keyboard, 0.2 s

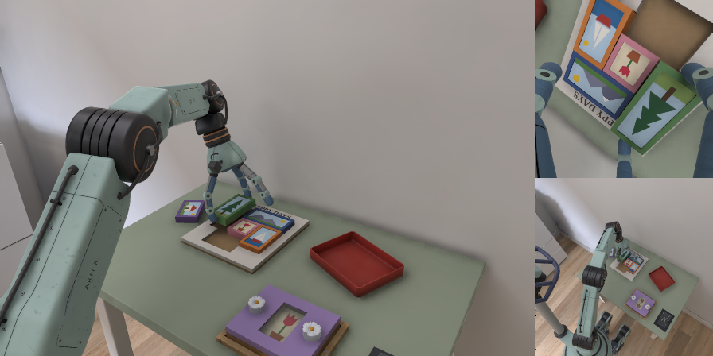R -76 475 848, 31 93 -22, -75 38 54, 131, tips 0 -80 147, 67 36 146, -56 33 146. Base. Camera 534, -2 44 90, 100 4 0

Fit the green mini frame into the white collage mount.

> f3 x15
